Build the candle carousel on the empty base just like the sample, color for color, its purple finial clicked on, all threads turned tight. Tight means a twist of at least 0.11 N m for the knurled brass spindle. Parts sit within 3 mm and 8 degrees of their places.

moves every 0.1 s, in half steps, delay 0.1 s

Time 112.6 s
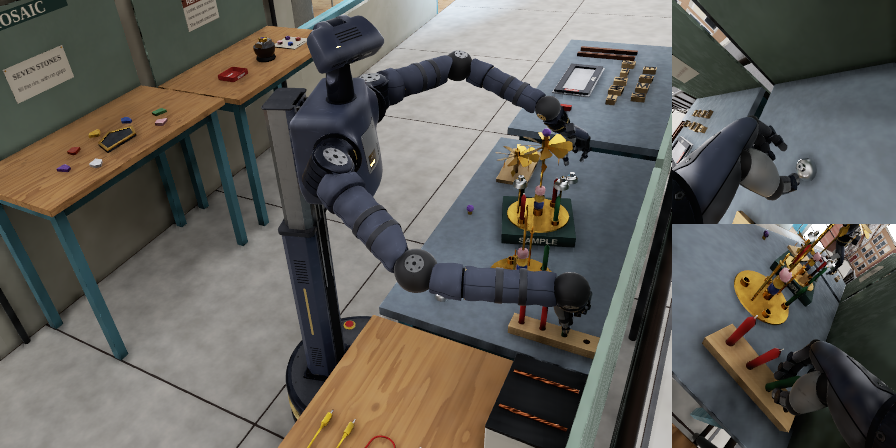C536 R603760496513599495531500595010t515535625i524559626m507559626r490540566l478539560e518710496 L664755666500600500402500478023t515479625i515427626m507456574r490459566l479460559e578684709

Rt500502499i500497499m500499499
Rt500507497i499497498m499498498r500500499l501500499
Rt501512495i498496497m499496497r500500497l501500497
Rt502514496i498494498m499495498
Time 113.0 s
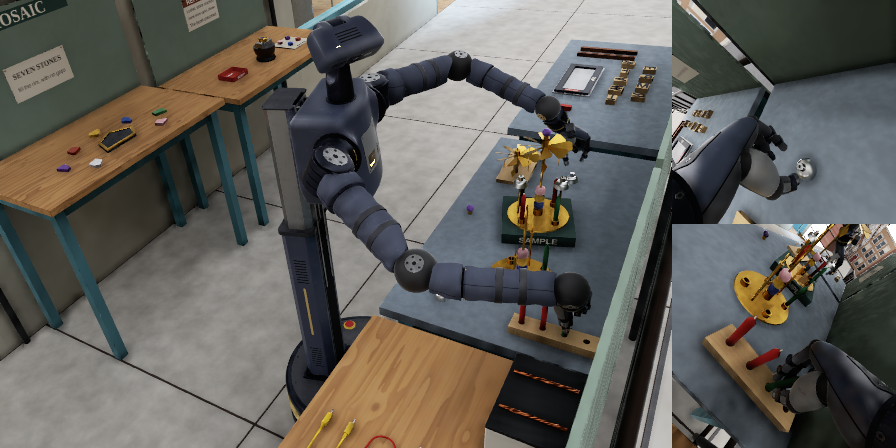C536 R603760496513599495531501595006t515535625i524556626m506556625r490540566l479539560e518710496 L664755666500600500402500478023t515479625i515427626m507456574r490459566l479460559e578684709

R500498500t502511497i498493498m500495498r500500497l501500497
R500488500r500500497l501500497
R500476500i498492497r500500497
R500466500r500500497l500500498
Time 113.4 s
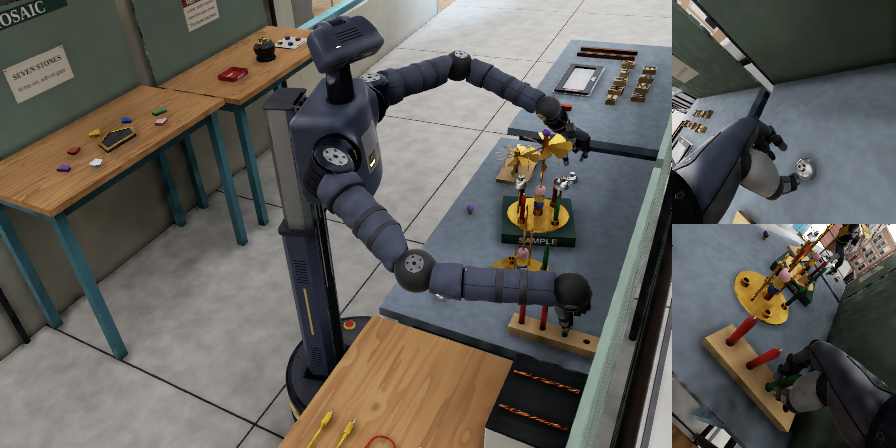C536 R603760496513599495531500595004t515537624i524557626m506556625r490540562l479539556e518710496 L664755666500600500402500478023t515479625i515427626m507456574r490459566l479460559e578684709

R498462504r500501497l500500498
R495456515500496500500
R487454532501494498500r500501498l500501498
R475458557501490498500
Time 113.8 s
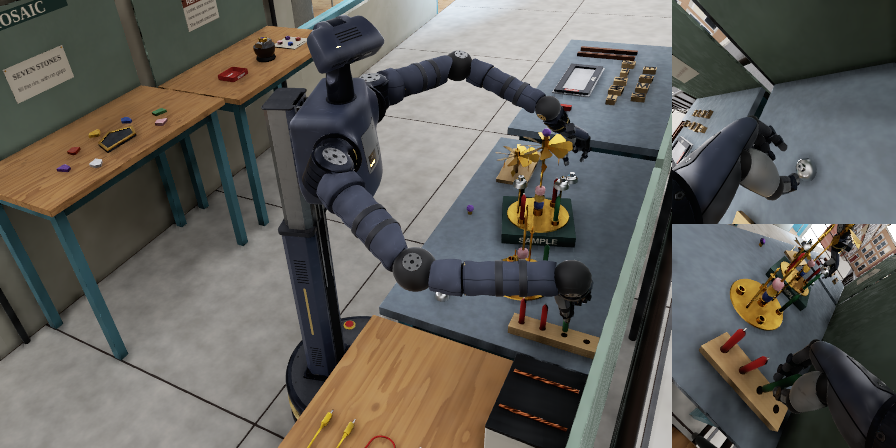C536 R602752497513599495530501595004t515537624i524557626m506556625r490540558l479539553e517707494 L664755666500600500402500478023t515479625i515427626m507456574r490459566l479460559e578684709

R461464579503486499500e464502478
R448468588503482499500r500501499l500501499
R440472591502482501500
R438474590502482501500
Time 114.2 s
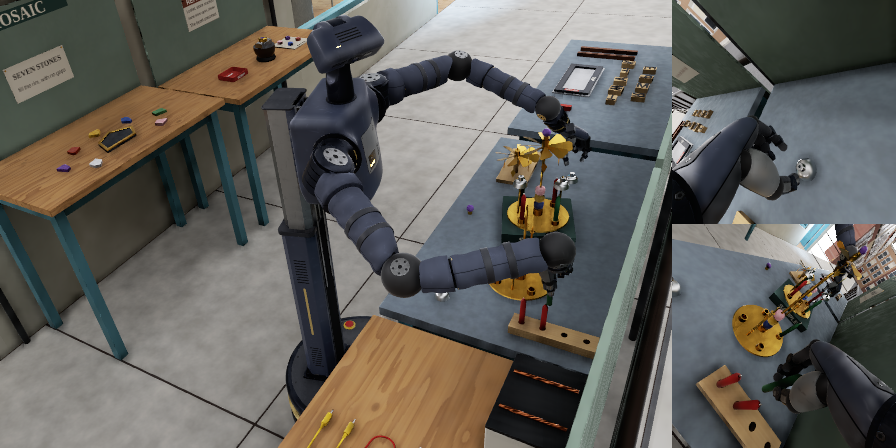C536 R595743512515599497520500598004t515537624i524557626m506556625r490541557l479540552e509708490 L664755666500600500402500478023t515479625i515427626m507456574r490459566l479460559e578684709

R438476590502480501500r499501499l500501500
R440482591502480501500
R448488592500482500500
R465500589500484500500e508506506
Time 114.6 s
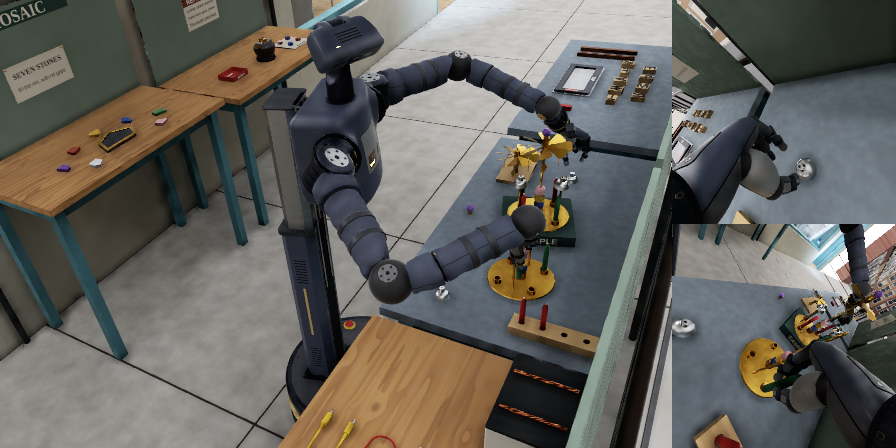C536 R582738532515599500506499600004t515537624i524557626m506556625r490542556l478542551e503709488 L664755666500600500402500478023t515479625i515427626m507456574r490459566l479460559e578684709

R481512584501486503500
R494524564501492503500
R501536540501494503500
R502542519
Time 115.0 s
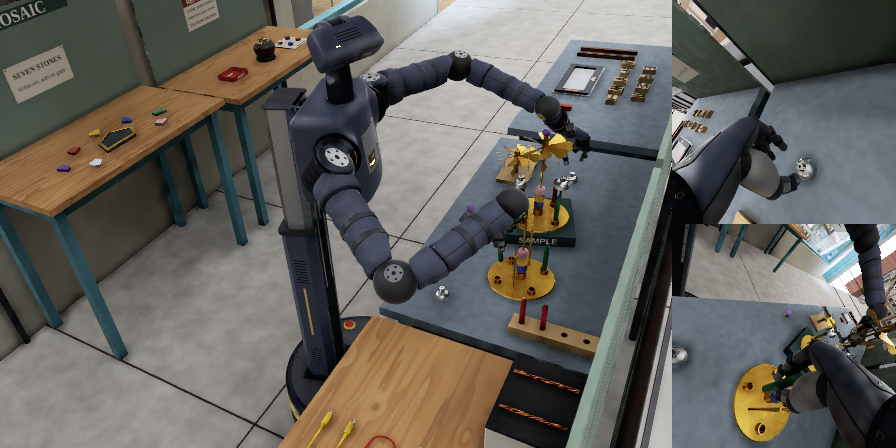C536 R577740549514599501497500600004t515537624i524557626m506556625r490542556l478542551e507711490 L664755666500600500402500478023t515479625i515427626m507456574r490459566l479460559e578684709

R500540504
R498524499
R500508500
hold
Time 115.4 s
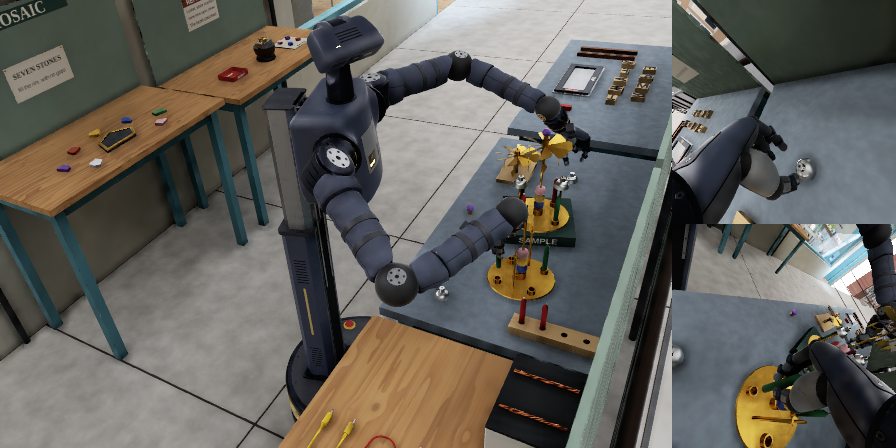C536 R577748552514599501495500600004t515537624i524557626m506556625r490542556l478542551e507715492 L664755666500600500402500478023t515479625i515427626m507456574r490459566l479460559e578684709

R500500500
hold
hold
hold
R501500498
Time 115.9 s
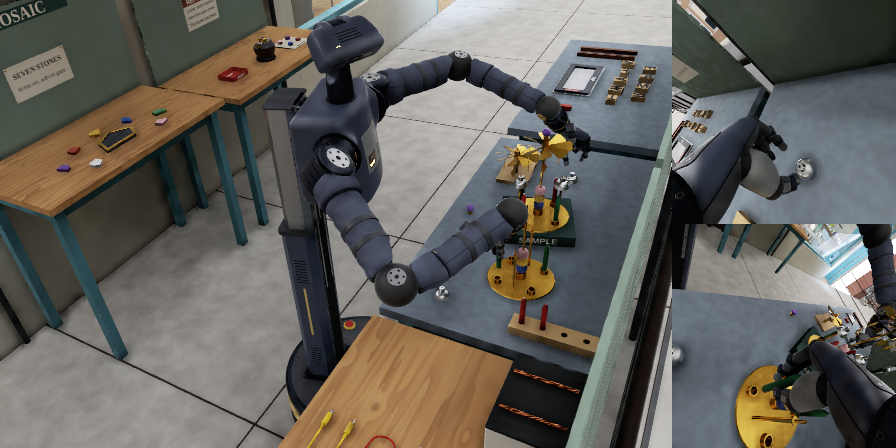C536 R577748552514599501495500600004t515537624i524557626m506556625r490542556l478542551e507715492 L664755666500600500402500478023t515479625i515427626m507456574r490459566l479460559e578684709

hold
hold
hold
R496518500
R493534501
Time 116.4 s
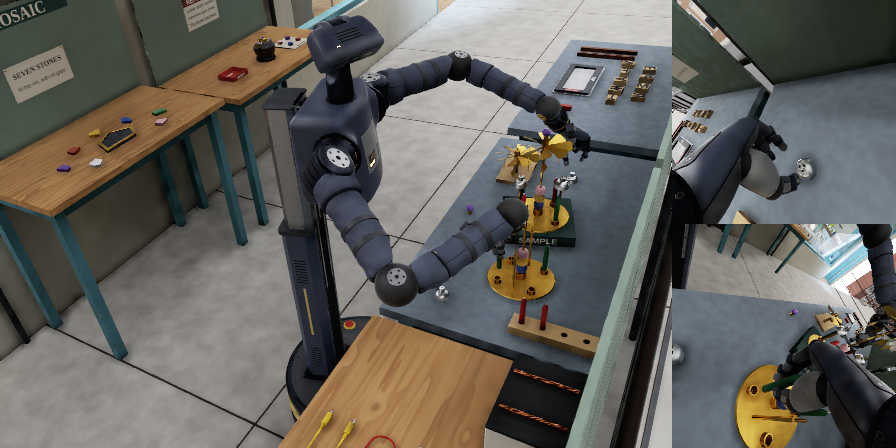C536 R577748551514599501495500600004t515537624i524557626m506556625r490542556l478542551e507715492 L664755666500600500402500478023t515479625i515427626m507456574r490459566l479460559e578684709

R496540500
R500534500
R500528500
R500518500
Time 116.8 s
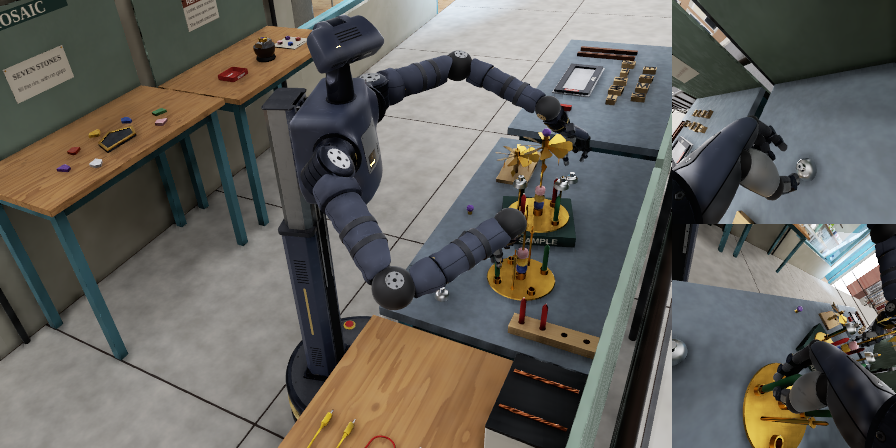C536 R576756551514599501495499600004t515537624i524557626m506556625r490542556l478542551e505718492 L664755666500600500402500478023t515479625i515427626m507456574r490459566l479460559e578684709

hold
hold
R500502500
hold
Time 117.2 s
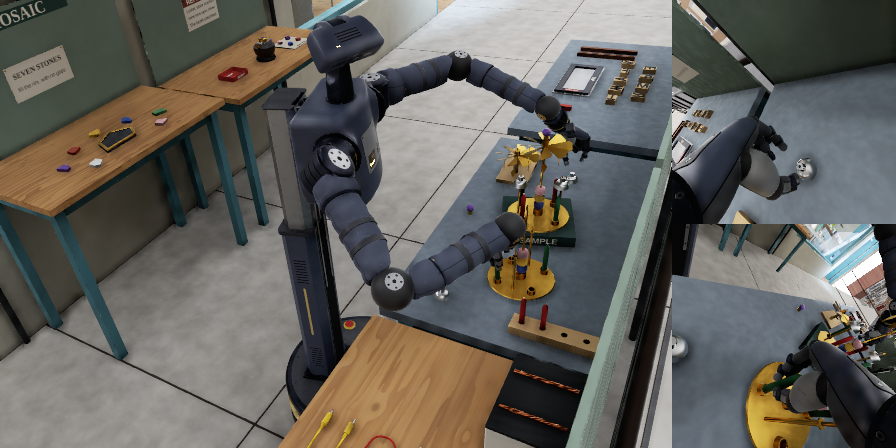C536 R576758551514599501495500600004t515537624i524557626m506556625r490542556l478542551e505719493 L664755666500600500402500478023t515479625i515427626m507456574r490459566l479460559e578684709

Rt501513495i498491496r500501500
R501504498501500503500t502518493i498488495m500493497
R503508499502500505500t502519493
R504508500501500507500
R503510499501500507500
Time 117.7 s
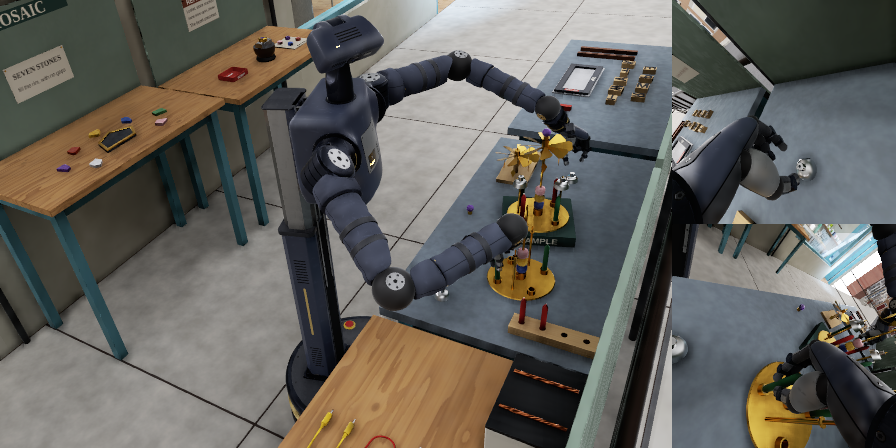C536 R577759552512599502495498600003t515538624i525556625m507556625r490543556l478542551e505719493 L664755666500600500402500478023t515479625i515427626m507456574r490459566l479460559e578684709

R504512497
R501514498500500504500
R499518497
R499520497
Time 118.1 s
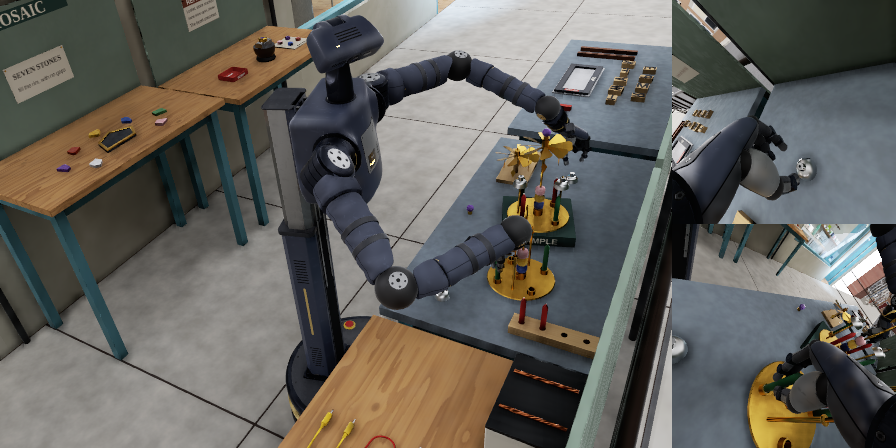C536 R577760551508600503496498600003t515538624i525556625m507556625r490543556l478542551e507719494 L664755666500600500402500478023t515479625i515427626m507456574r490459566l479460559e578684709

R500516500
hold
Rt504518493
hold
Rt503514495i497491497m499494498
R498504499500500500500t501505498i499497499m500498499
R498500499500502500500t500499500i500501500m500501500
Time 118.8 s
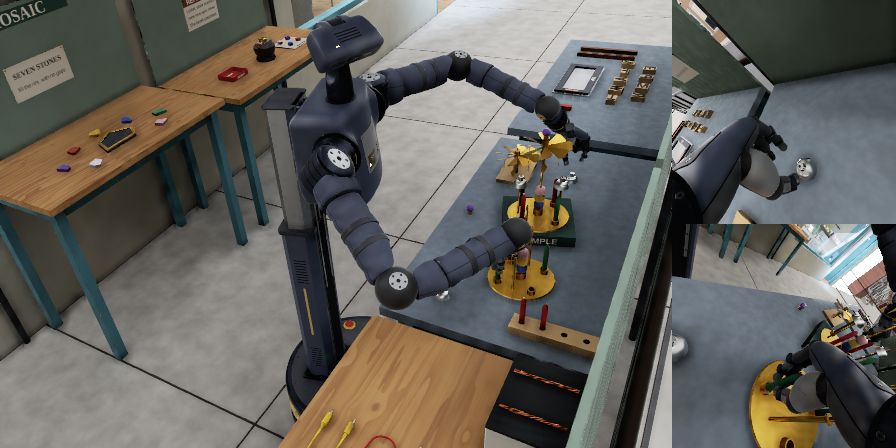C536 R577761551508600503496498600003t515538624i525556625m507555625r490543556l478542551e507720495 L664755666500600500402500478023t515479625i515427626m507456574r490459566l479460559e578684709

R500500500t500498500i500502500m500502500
R500500500498502499500t500497500i500503500m500504500
Rt500496500i500504500m500505500
R500498500500502500500t500493500i500508500m500509500r500499502l501498502
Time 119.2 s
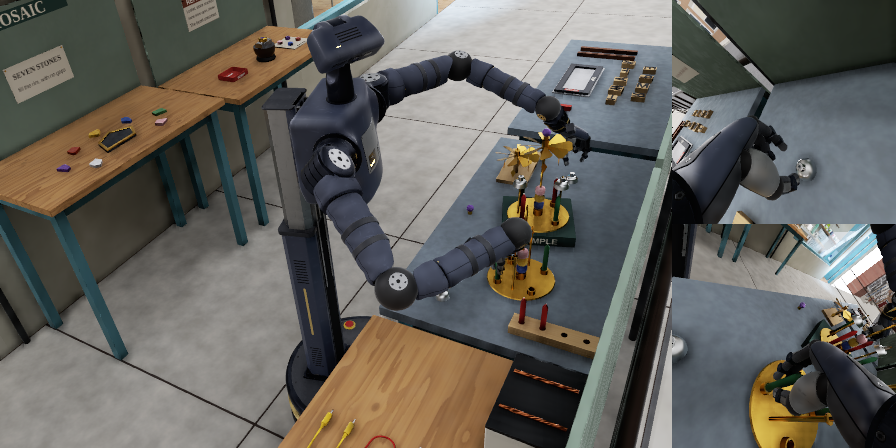C536 R577761551508600502497498600008t515535624i525559626m506558625r490543556l478542551e506720494 L664755666500600500402500478023t515479625i515427626m507456574r490459566l479460559e578684709

R500488500i499506500m500506500r500498506l500499503
R500474500r500499504l501498506
R500452500
R498436499r500500502l500500503
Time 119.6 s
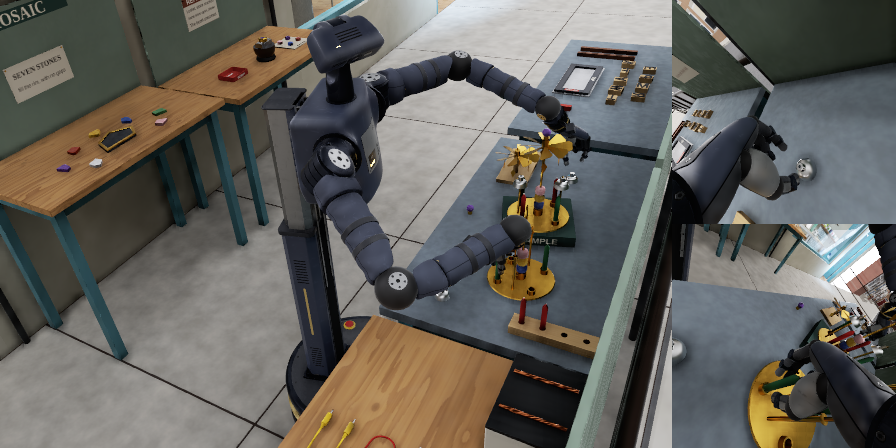C536 R577759551508600502498498600022t514529624i524566626m507565625r490541560l478540554e507719494 L664755666500600500402500478023t515479625i515427626m507456574r490459566l479460559e578684709

R496438494l500500502e502470486
R492450483501502498500r500500502l500500502
R490466460499504497500r500500502
R490482436499506497500r500500502
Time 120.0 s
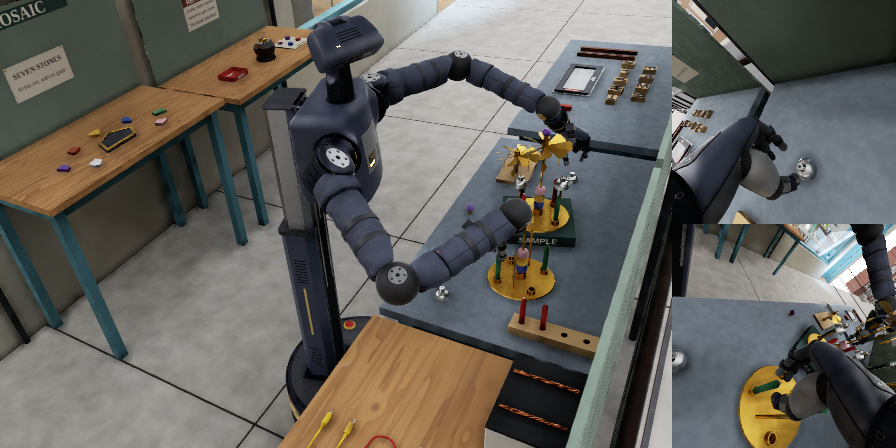C536 R577746550509600502498498600023t514528624i524566626m507566625r490541563l478539558e507713491 L664755667500600500402500478023t515479625i515427626m507456574r490459566l479460559e578684709

R499492409500508496500r500500502
R510498390500512496500
R519498385497512496500r500499501
R525502390496512498500r500499501
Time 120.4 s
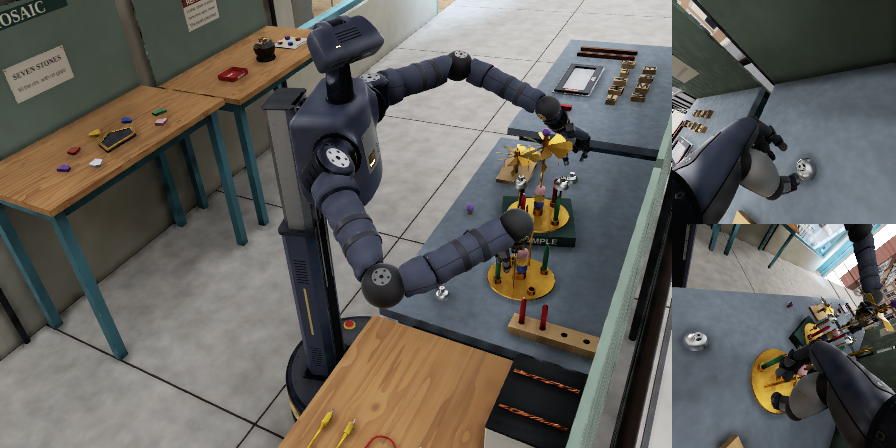C536 R576743531512599501505498600023t514528624i524566626m507566625r490541565l478539559e499710487 L664755666500600500402500478023t515479625i515427626m507456574r490459566l479460559e578684709

R523508409496510498500
R518514433499508497500
R510522460
R504530482498502499500
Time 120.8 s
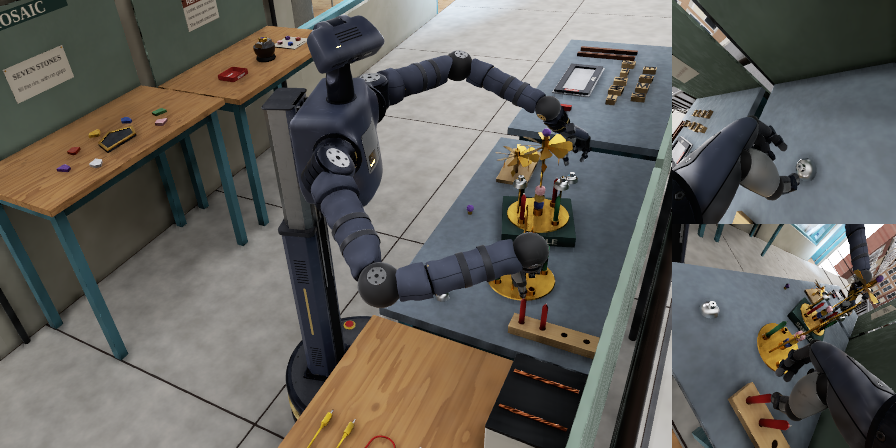C536 R581745511514599499512499599023t514528624i524566626m507566625r490540566l478539559e498708486 L664755666500600500402500478023t515479625i515427626m507456574r490459566l479460559e578684709

R501522494
hold
hold
hold
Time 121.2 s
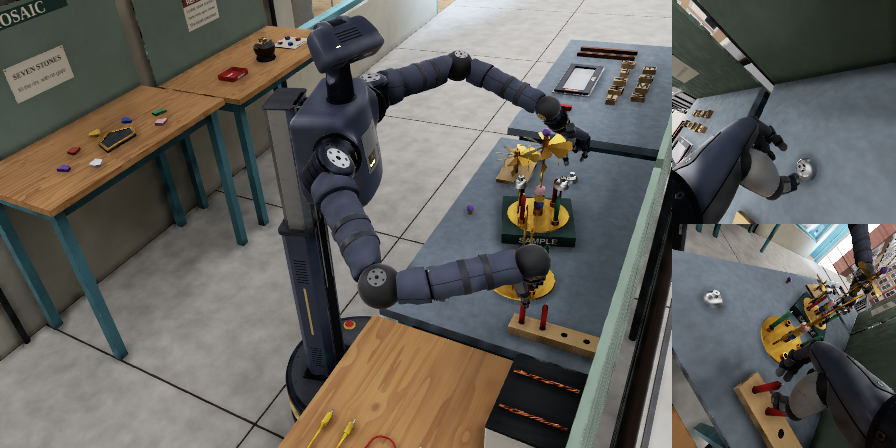C536 R582749509514599498513500599023t514528624i524566626m507566625r490540566l478539559e498710486 L664755666500600500402500478023t515479625i515427626m507456574r490459566l479460559e578684709

hold
R499518502
R501536503
R501546503e498508504
R500542500
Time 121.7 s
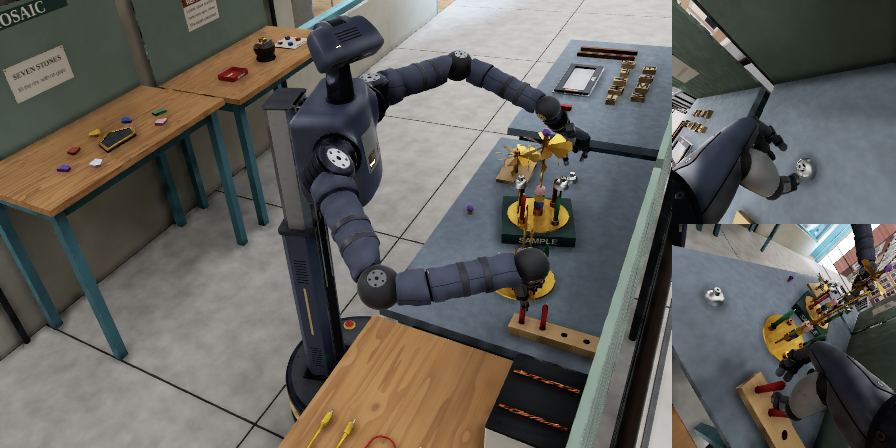C536 R582753509514599498513500599023t514528624i524566626m507566625r490540566l478539559e498711487 L664755666500600500402500478023t515479625i515427626m507456574r490459566l479460559e578684709

R498532499
R500520500
R500510500
hold
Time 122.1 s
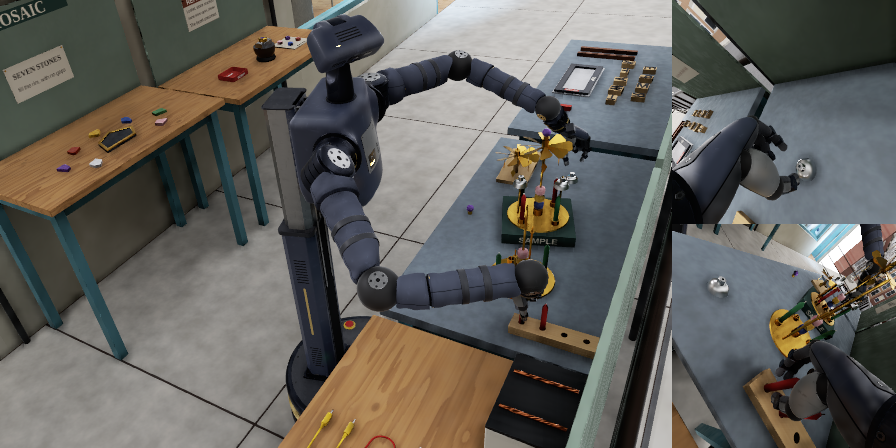C536 R582760509514599498513500599023t514528624i524566626m507566625r490540566l478539559e497712487 L664755666500600500402500478023t515479625i515427626m507456574r490459566l479460559e578683709

hold
hold
Rt501504500i500494500m500496500
hold
Rt500504500i500494499m500495500
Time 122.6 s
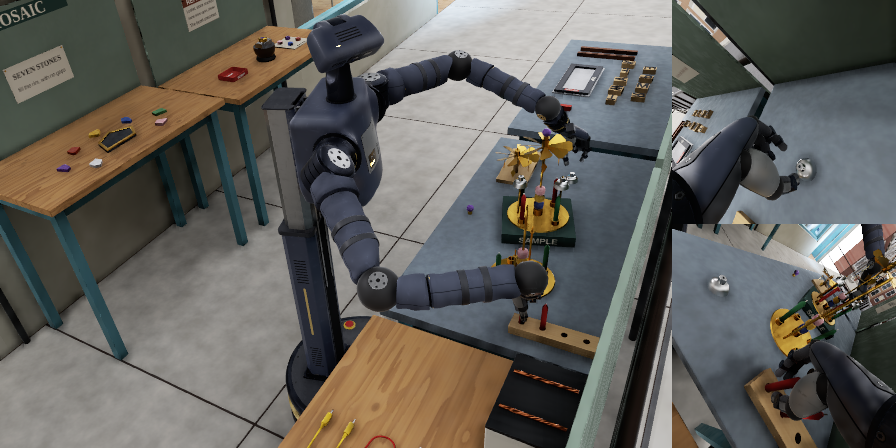C536 R582760509514599498513500599018t515530624i524563626m507564625r490540566l478539559e497713487 L664755666500600500402500478023t515479625i515427626m507456574r490459566l479460559e578683709

Rt500503500i500494499m500495500
Rt500503500i500495500m500495500
Rt500503500m500495500
Rt500504500i500499500m500495500
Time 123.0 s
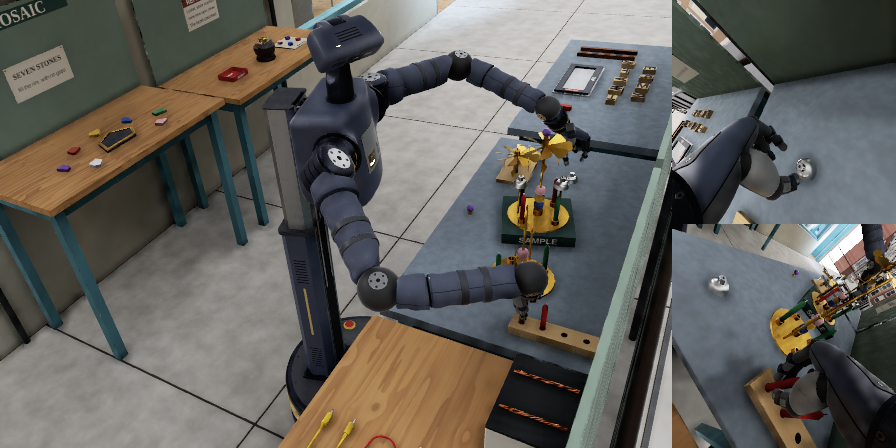C536 R582760509514599498513500599009t515534624i524557625m507558625r490540566l478539559e497713487 L664755666500600500402500478023t515479625i515427626m507456574r490459566l479460559e578683709

Rt500499500i500501500m500495500
Rt500504499i499497499m500499499
Rt501509497i499495499m499498498r500500497l501500498
R500494500t501507498i499497499m499500499
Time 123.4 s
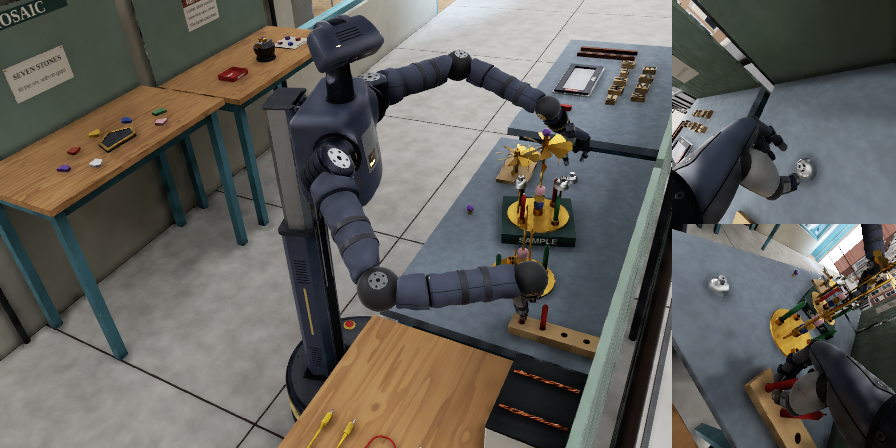C536 R582760509514599498513500599007t515534624i524556625m507555626r490540566l478539559e497713487 L664755666500600500402500478023t515479625i515427626m507456574r490459566l479460559e578683709

R500482500m500498499r500500497l501500497
R500468500t500506498i499496498m500497498r500500497
R500460500t500507498m500496498r500500497l500500498
R504456506500504500500r500500497l500500498
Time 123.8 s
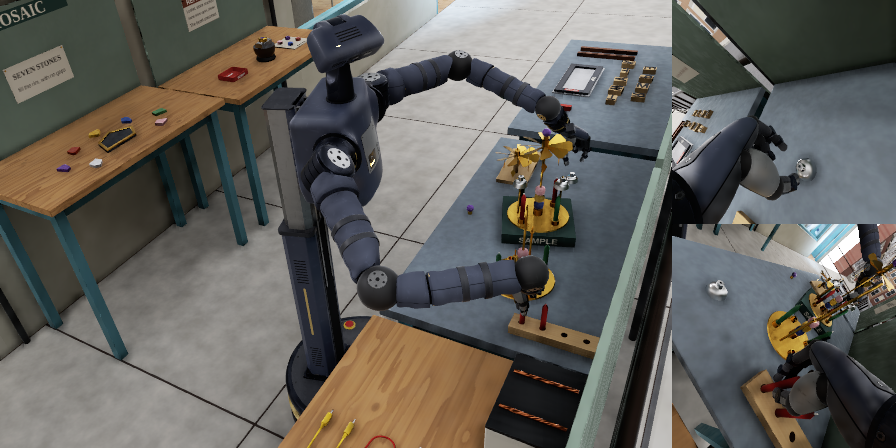C536 R582756509514599498513500599006t515535624i523555625m506556625r490540562l479539556e497711487 L664755666500600500402500478023t515479625i515427626m507456574r490459566l479460559e578683709

R509458519499510502500r500500497l500501498
R520460538499520502500t501508498l500501498
R529466560500532500500r500501498l500501498
R536470574500538500500r500501498l500501498
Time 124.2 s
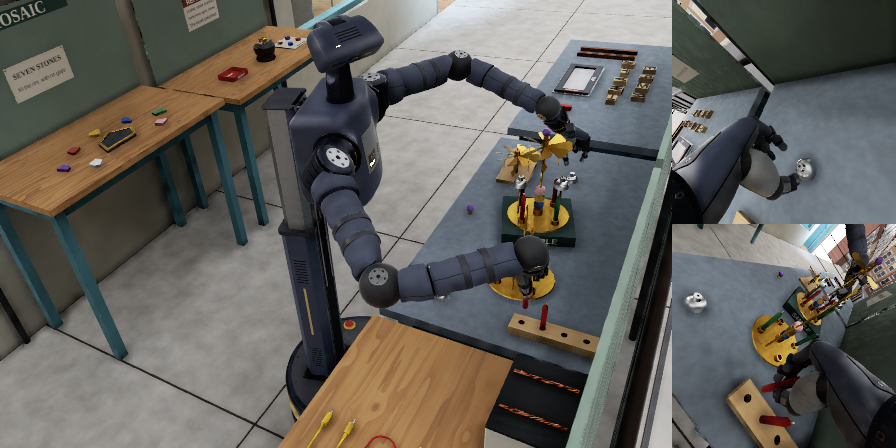C536 R585747515513599496524501597005t515535624i523555625m506556625r490540559l479540553e499709486 L664755666500600500402500478023t515479625i515427626m507456574r490459566l479460559e578683709

R539474582500540500500
R539476578502540501500r500501499l500501499
R534480569503538499500t501509497i499495499m500496498
R525492554501528498500r500501499e524498509
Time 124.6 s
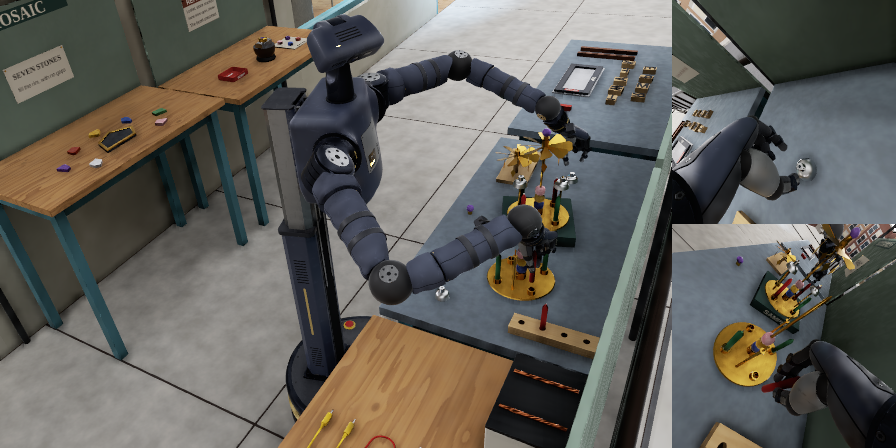C536 R593741531511599493551501586005t515536624i523555625m506556625r490541557l478542551e504710489 L664755666500600500402500478023t515479625i515427626m507456574r490459566l479460559e578683709

R516512536500518500500r499501499
R507528519500510500500i499495498m499495498r499501499
R501538507
R500534500
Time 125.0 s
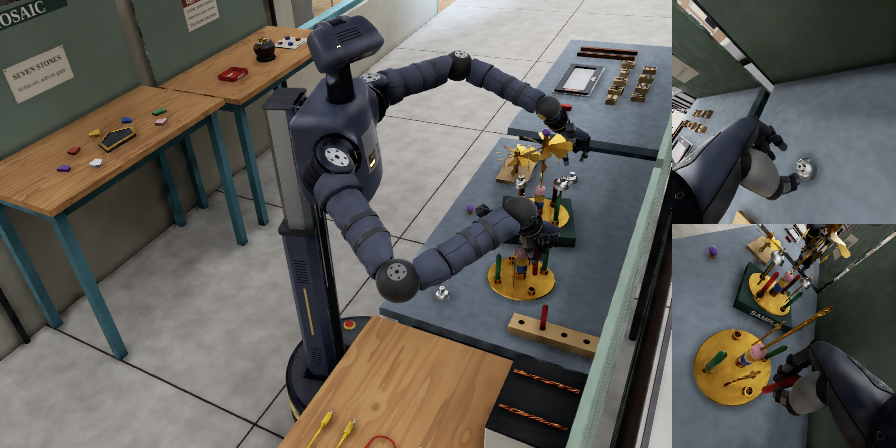C536 R596745538510599491561501579005t515536624i524555625m506556625r490542556l478542551e508711490 L664755666500600500402500478023t515479625i515427626m507456574r490459566l479460559e578684709

R501518498
R500504500
hold
hold
R495518502
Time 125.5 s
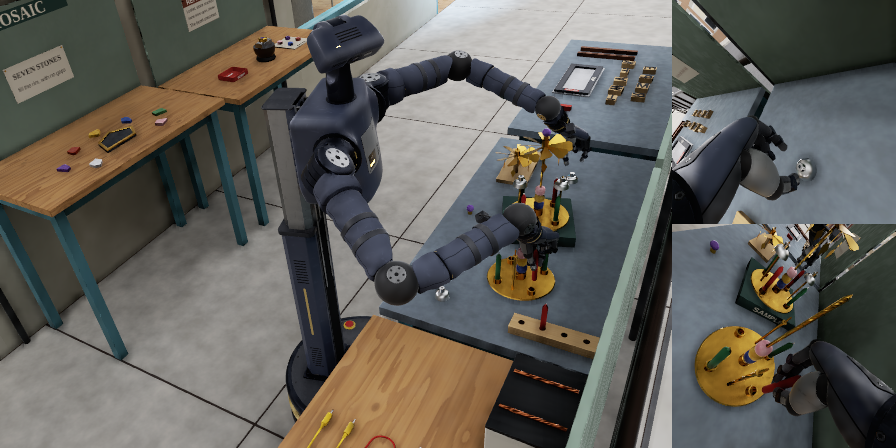C536 R596748538511599491561500579005t515536624i524555625m506556625r490542556l478542551e507713491 L664755666500600500402500478023t515479625i515427626m507456574r490459566l479460559e578684709

R491534505
R494540504
R499536502
R500528500
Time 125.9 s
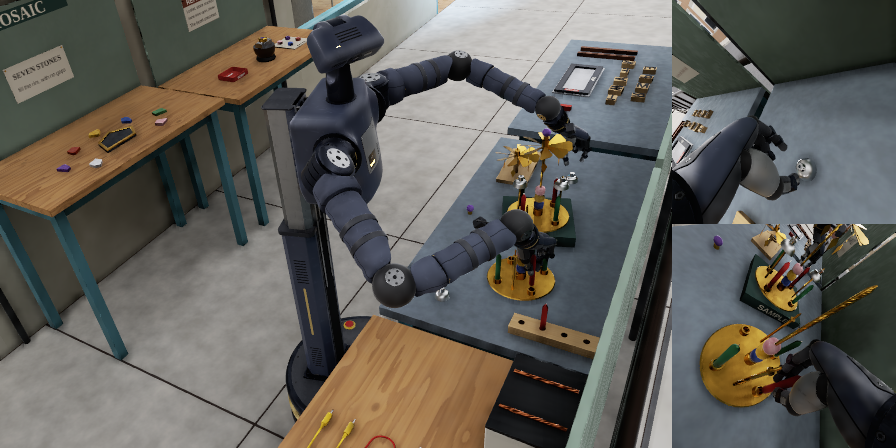C536 R595754539510599492561500579005t515536624i524555625m506556625r490542556l478542551e505715491 L664755666500600500402500478023t515479625i515427626m507456574r490459566l479460559e578684709

R500518500
R500510500
hold
R498502499
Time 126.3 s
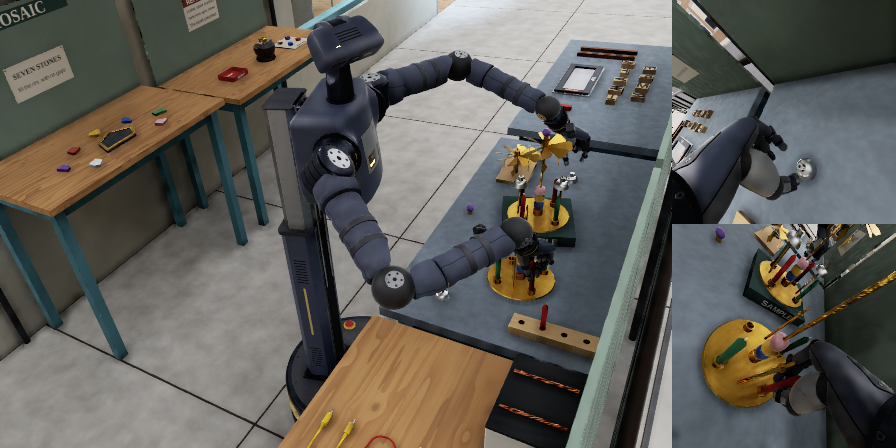C536 R595758539511599491561500579005t515536624i523555625m506556625r490542556l478542551e505717492 L664755666500600500402500478023t515479625i515427626m507456574r490459566l479460559e578684709

hold
Rt501512496i499494497m500495497r500501500
R501504498502502501500t501517494i498491497m500492496
R502508496505502503500i498491497
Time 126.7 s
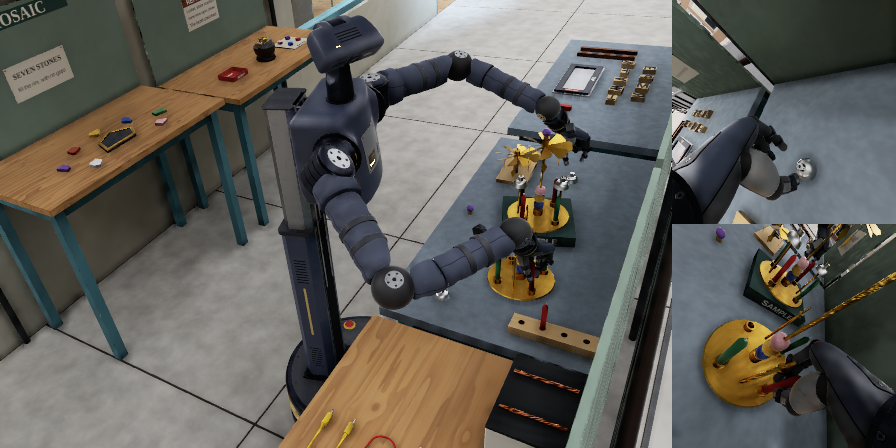C536 R595758539511599491561500579004t515536624i524554625m506555625r490542556l478542551e505717492 L664755666500600500402500478023t515479625i515427626m507456574r490459566l479460559e578684709

R502510496507500503500t502518494
R502510496505500503500
R502510496504500502500
R501512498
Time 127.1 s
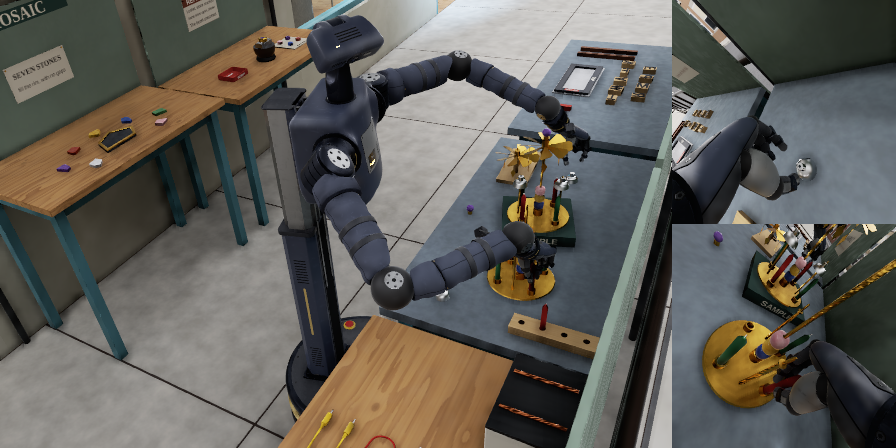C536 R595759538509599495562498579003t514537624i524554625m506555625r490543556l478542551e505717492 L664755666500600500402500478023t515479625i515427626m507456574r490459566l479460559e578684709

R500516500
R500516500
hold
hold
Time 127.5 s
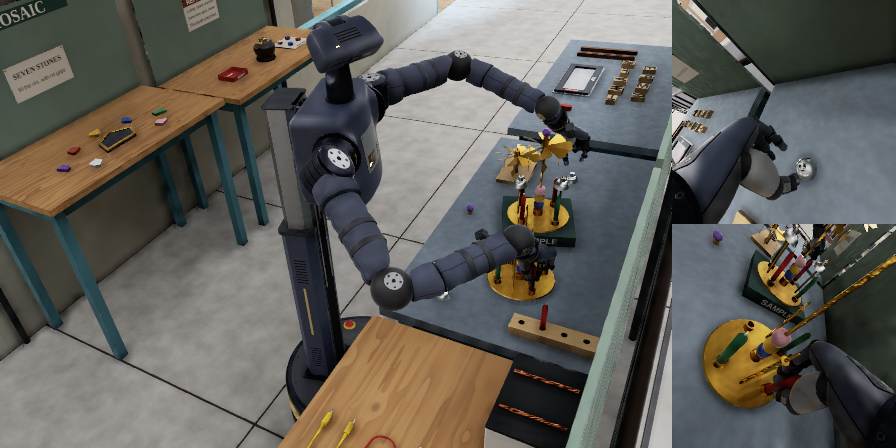C536 R595761538509600496562497579003t514537624i524554625m506556625r490543556l478542551e504718492 L664755666500600500402500478023t515479625i515427626m507456574r490459566l479460559e578684709

R500514500
hold
R498512499t502513495i498494497m500494497
R498506499t501504499i499498499m500498499
R500500500t500499500i500501500m500501500
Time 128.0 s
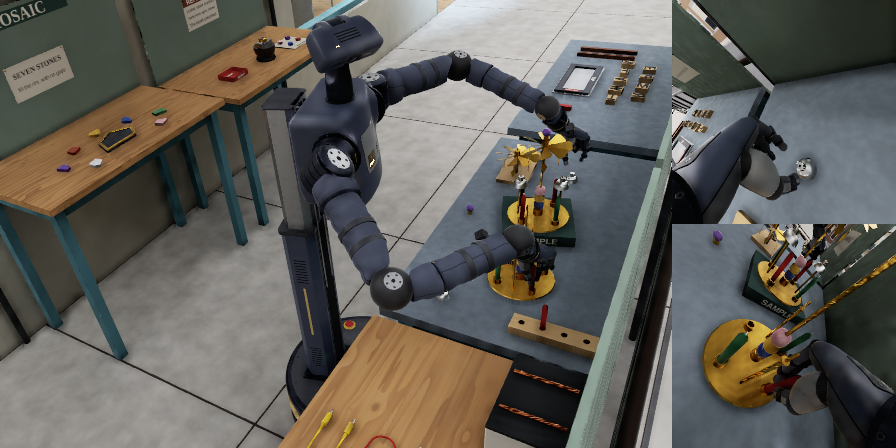C536 R595761538509600496562497579004t514537624i523554625m506556625r490543556l478542551e504718492 L664755667500600500402500478023t515479625i515427626m507456574r490459566l479460559e578684709

R500500500500498500500t500498500i500502500m500502500
Rt500497500i500503500m500503500
R500500500500498500500t500496500i500504500m500504500
R500496500500498500500t501493500i500511500m500508500r500498503l501498502
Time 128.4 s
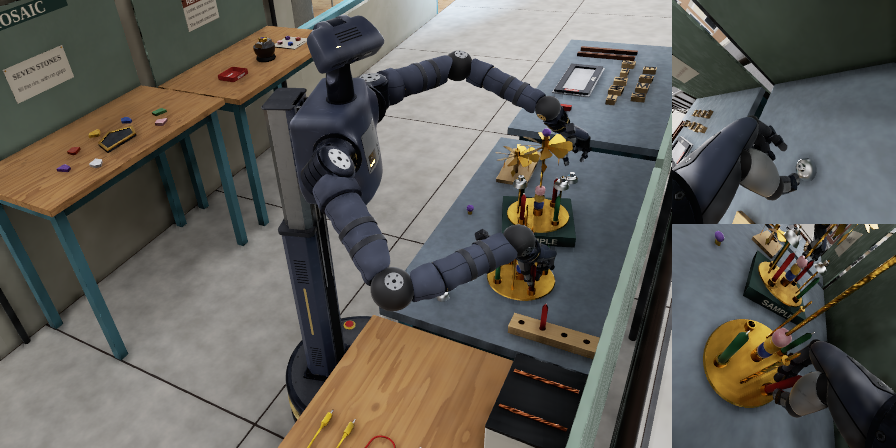C536 R595761538509600496561498579010t514533624i523557625m506559625r490543556l478542551e504718492 L664755666500600500402500478023t515479625i515427626m507456574r490459566l479460559e578684709

R500488500t501495500i500509500r500497504l500499503
R500476500i500505500r500498506l500498505
R500456500l500499503
R500442500
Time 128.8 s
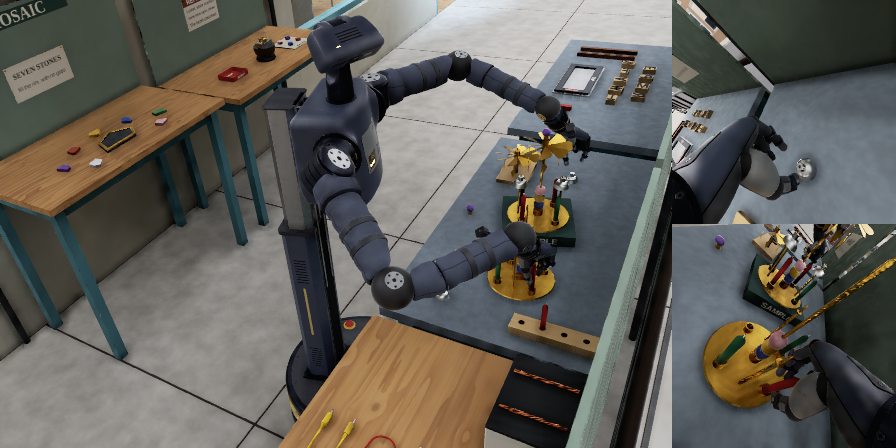C536 R595757538509600496560498580023t515528624i523566625m506566625r490540561l478540555e505717492 L664755666500600500402500478023t515479625i515427626m507456574r490459566l479460559e578684709

R500440496r500500502l501500502
R499444488498498499500r500500502
R496460471497496496500r500500502
R494478451496494494500r500500502l500500502
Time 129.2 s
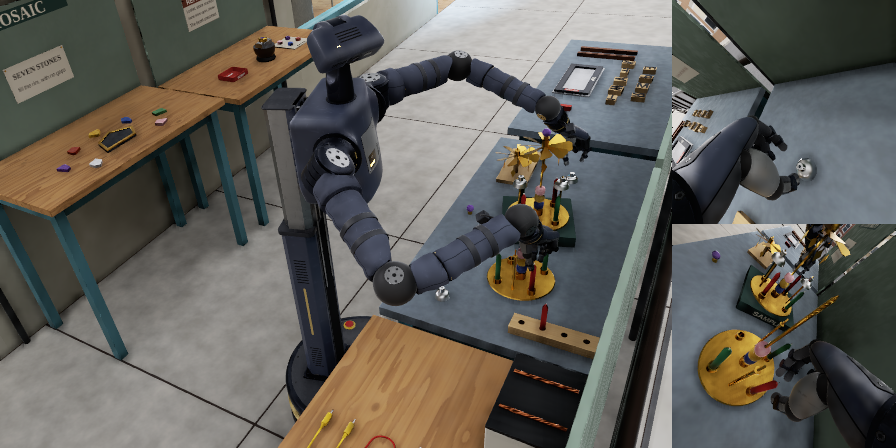C536 R595745536510599496560498580023t515528624i523566625m506566625r490540564l479539558e506713491 L664755666500600500402500478023t515479625i515427626m507456574r490459566l479460559e578684709

R491492425493490492500
R490498405489488490500e464480478
R489502397490486489500
R489504402490486489500
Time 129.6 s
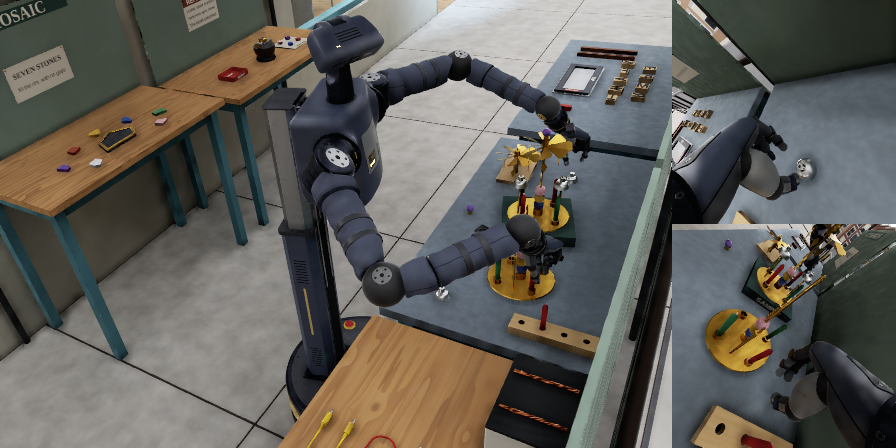C536 R593743519517598490553499585024t515528624i523566625m506566625r490540566l478539559e500709487 L664755666500600500402500478023t515479625i515427626m507456574r490459566l479460559e578684709

R490510422494490490500
R493516444494494493500
R497524468495496496500
R499528484
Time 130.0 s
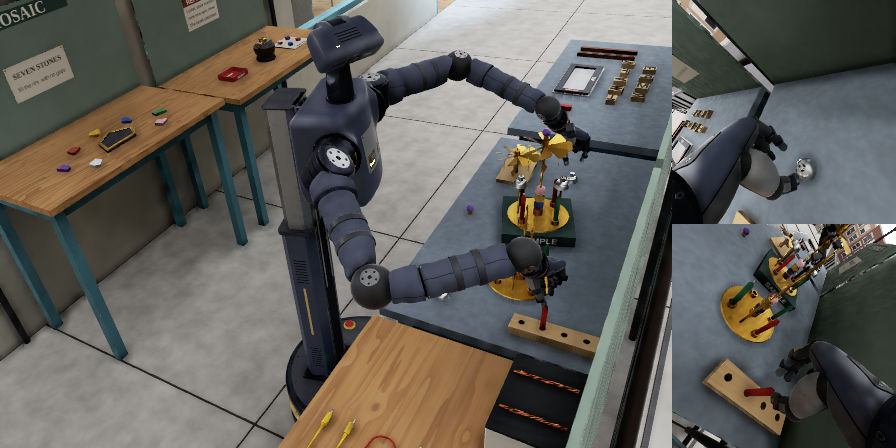C536 R592745505523596488548500588024t515528624i523565625m506566625r490540566l478539559e494708484 L664755666500600500402500478023t515479625i515427626m507456574r490459566l479460559e578684709

R500520496
hold
hold
hold
hold
